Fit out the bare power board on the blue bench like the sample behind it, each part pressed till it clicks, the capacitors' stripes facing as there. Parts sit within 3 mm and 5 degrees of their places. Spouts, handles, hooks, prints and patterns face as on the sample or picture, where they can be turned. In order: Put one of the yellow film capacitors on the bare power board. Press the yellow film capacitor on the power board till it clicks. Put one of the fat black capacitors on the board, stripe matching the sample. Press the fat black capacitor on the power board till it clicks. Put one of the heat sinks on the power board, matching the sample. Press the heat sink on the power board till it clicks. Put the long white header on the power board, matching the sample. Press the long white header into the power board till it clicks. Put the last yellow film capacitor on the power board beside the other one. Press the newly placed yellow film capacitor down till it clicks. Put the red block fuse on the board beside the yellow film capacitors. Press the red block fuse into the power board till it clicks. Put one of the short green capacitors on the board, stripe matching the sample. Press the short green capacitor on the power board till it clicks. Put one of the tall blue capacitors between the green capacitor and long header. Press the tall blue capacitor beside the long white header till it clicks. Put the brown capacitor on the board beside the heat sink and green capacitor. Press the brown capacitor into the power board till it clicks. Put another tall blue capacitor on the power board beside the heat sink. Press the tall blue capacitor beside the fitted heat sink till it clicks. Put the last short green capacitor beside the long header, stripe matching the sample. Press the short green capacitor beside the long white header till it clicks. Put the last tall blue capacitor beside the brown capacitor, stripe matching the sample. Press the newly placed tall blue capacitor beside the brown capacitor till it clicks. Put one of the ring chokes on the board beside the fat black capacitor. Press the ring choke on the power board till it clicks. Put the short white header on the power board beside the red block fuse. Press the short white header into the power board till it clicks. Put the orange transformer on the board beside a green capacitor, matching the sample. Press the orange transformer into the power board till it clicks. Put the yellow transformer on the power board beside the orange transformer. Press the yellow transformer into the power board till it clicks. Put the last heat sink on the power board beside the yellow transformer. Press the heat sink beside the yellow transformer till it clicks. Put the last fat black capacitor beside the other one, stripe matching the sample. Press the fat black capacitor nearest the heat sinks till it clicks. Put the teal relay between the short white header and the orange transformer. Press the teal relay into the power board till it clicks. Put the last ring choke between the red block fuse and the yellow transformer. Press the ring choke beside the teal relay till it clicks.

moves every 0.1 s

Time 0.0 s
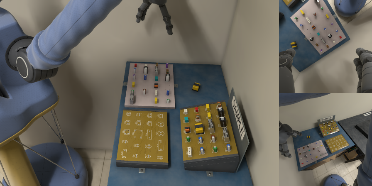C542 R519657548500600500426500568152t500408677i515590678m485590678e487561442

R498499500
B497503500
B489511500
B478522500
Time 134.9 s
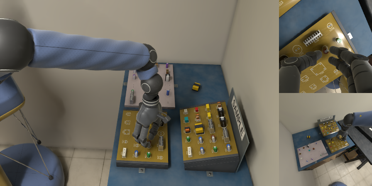C542 R509715426497599490434490426017t500480677i515519678m485519678e425582385

R498489499502500501500
R499496500
hold
hold
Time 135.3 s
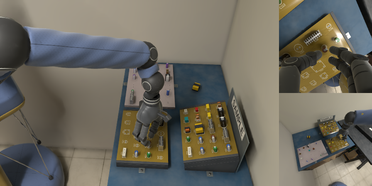C542 R509713426496600492434491425017t500480677i515519678m485519678e423581385

R495498492501500501500
R492498485502501502500
R493500487
R496501493
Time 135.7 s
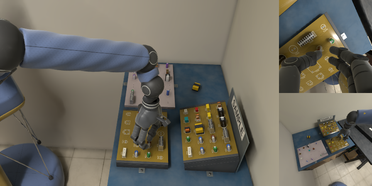C542 R508713421494600494433491426017t500480677i515519678m485519678e421581383

R498502497
R500502500
R501504503
R503507504
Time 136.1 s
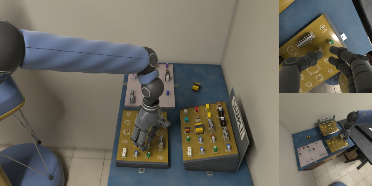C542 R508714421494600494433491426015t500481676i515519678m485519678e421581383

R504510505t500497501
R504514506t500494502
R503517504t500490504
R502518503t500486507
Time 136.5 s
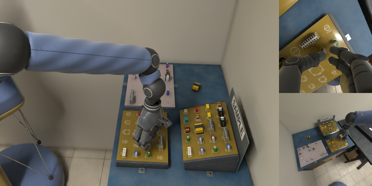C542 R510716423494600494433492426004t500492669i515519678m485519678e424584384

R499516500t500481510
R496513497t500476512
R492506492t500472512
R489497489t500470512
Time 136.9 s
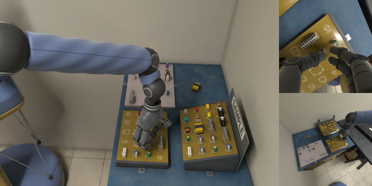C542 R509716422494600494433492426008t500488672i515519678m485519678e423583383

R490491491t500472510
R495486497t500478507
R498488501
Rt500508498
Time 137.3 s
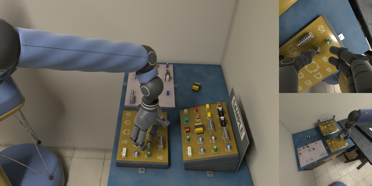C542 R507711420494600494433491426036t500461682i515519678m485519678e419580384

Rt500517495
Rt500517495
R499498500t500510496
R498494503t500510497i500496499m500496499
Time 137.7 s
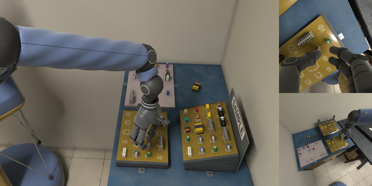C542 R507711420494600494433491426019t500477678i515519678m485519678e419579384

R498489508500501500500t500502499i500499500m500499500
R497488518500502499500t500508497i500494498m500494498
R496489529500504499500t500499501i500500501m500501501
R495492541500505500500
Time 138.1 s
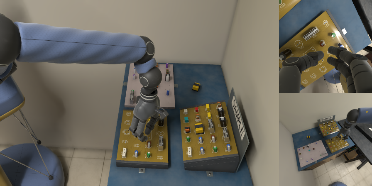C542 R506707428494600494431492428008t500485675i515515677m485515677e420578385

R495495548500505500500i500502501
R495498553500506499500m500501500
R494498553501506499500
R493498554501506499500
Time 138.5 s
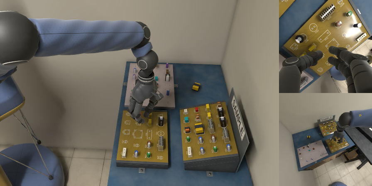C542 R504706450495600494425492435013t500482677i515517678m485517678e428580390

R494499553501506500500
R494499554501506500500
R494499554501507499500e526506520
R494499553501507499500e525503523
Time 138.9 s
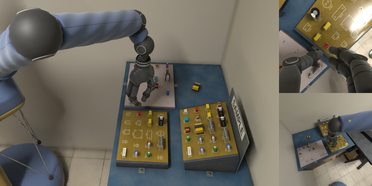C542 R502706471495600494420492441013t500482677i515517678m485517678e440582399

R493498553502506500500e525503525
R493498554502506500500
R494499554501506499500
R495499553501506499500
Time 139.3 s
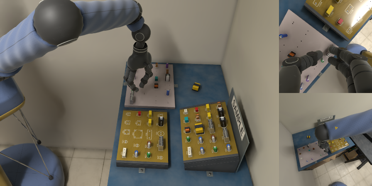C542 R500706495495600495414493449013t500482677i515517678m485517678e450580414

R494498553502506499500
R494498553502506499500
R494498553501506499500
R495498554501506499500
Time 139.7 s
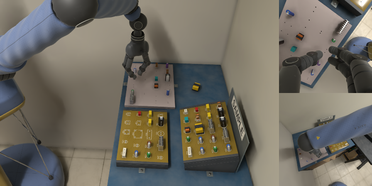C542 R497706521497600495409495459013t500482677i515517678m485517678e458577432

R495499553502506500500
R495502551502506500500
R495506546502506499500
R495511538501505499500e520517526
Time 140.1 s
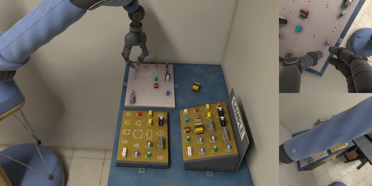C542 R496707541497600496406495466013t500482677i515517678m485517678e463575451

R497514529501504499500e522524517
R499516516
R499513507501501500500
R498507503501501500500
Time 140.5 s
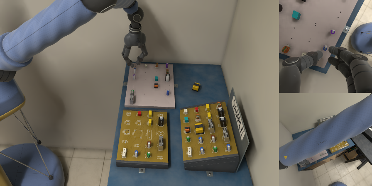C542 R495715552497600496404496471013t500482677i515517678m485517678e469582458

R498502501
hold
R499499499
hold
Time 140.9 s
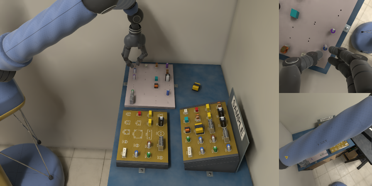C542 R495716552497600497404496472013t500482677i515517678m485517678e469582458

hold
R499502500
R499506500
R500511499
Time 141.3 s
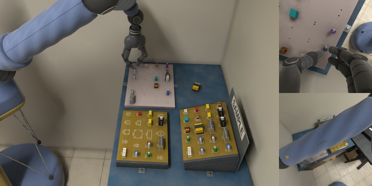C542 R495717552497600497404496472013t500482677i515517678m485517678e470583458

R500514499
R499512500
R498507500
R498503500
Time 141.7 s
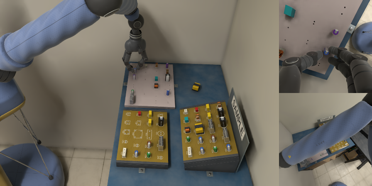C542 R495723552497600497404496472013t500482677i515517678m485517678e472585460

hold
hold
hold
Rt500505500i500495500m500495500
hold
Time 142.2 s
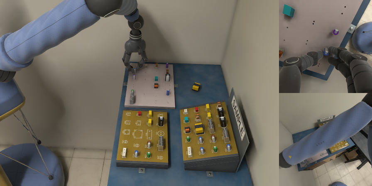C542 R495723552497600497404496472009t500484677i515515678m485515678e472586460

Rt500505500i500495500m500495500
Rt500500499i500499500m500495500
Rt500500499m500495500
Rm500495500
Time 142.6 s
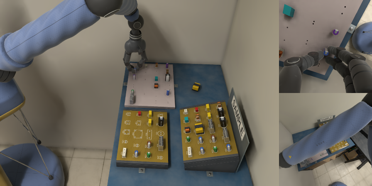C542 R495723552497600497404496472005t500485676i515514679m485510678e472586460

Rt500503499i500497499m500500499
Rm500501499
hold
Ri500497499
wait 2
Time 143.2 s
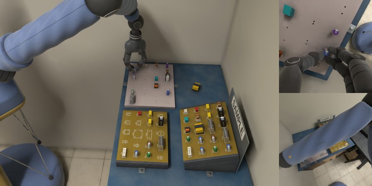C542 R495723552497600497404496472004t500486676i515514679m485510677e472586460

R498496500i500496499
R498492500
R499488500
R499485500
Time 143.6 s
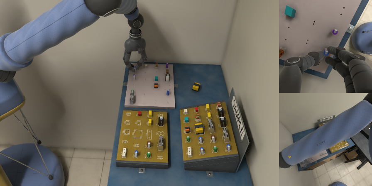C542 R495722552497600497404496472004t500486676i515514679m485510677e471584459

R499487500
R498493500
hold
R499498500
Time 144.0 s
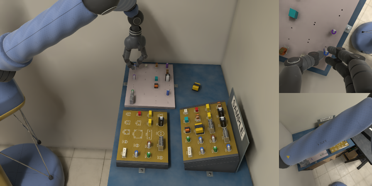C542 R495718552497600497404496472004t500486676i515514679m485510677e470583458

R499498500
hold
R498498500
R499493500
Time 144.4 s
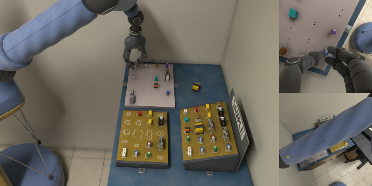C542 R495718552497600497404496472004t500486676i515514679m485510677e470583458

R499486499
R500478494
R501473486
R503475471
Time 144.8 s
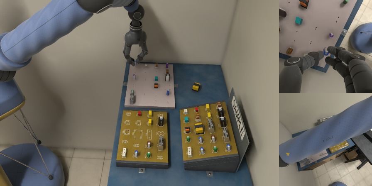C542 R496708547497600497404497472004t500486676i515514679m485510677e467580454

R506481459499501500500e493503462
R508489452499501501500
R509495450
R508497449
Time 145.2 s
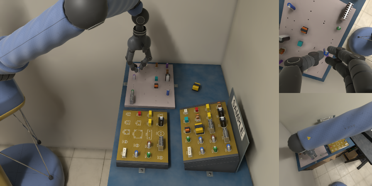C542 R500705526496600498404496472004t500486676i515514679m485510677e463582434

R508498450498501500500
R508499449e486502470
R508499449e481495474
R508498448498500500500e482499472
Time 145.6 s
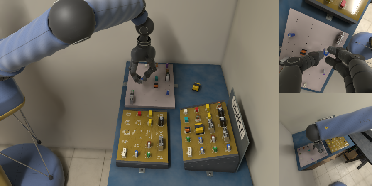C542 R504704504496600497404495473004t500486676i515514679m485510677e456584418

R508498448498501501500e484503472
R509499448e480491482
R509498448e478488484
R508496448e481495481
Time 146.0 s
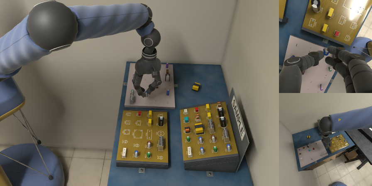C542 R509704481494600496404493474004t500486676i515514679m485510677e446581407

R508498448498501500500
R509499448
R509499449
R509498448498500500500
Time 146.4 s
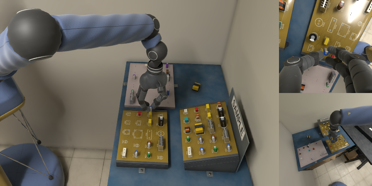C542 R513705458493600496403493475004t500486676i515514679m485510677e438582397

R508498449
R508498449498501500500
R508498449
R509499449
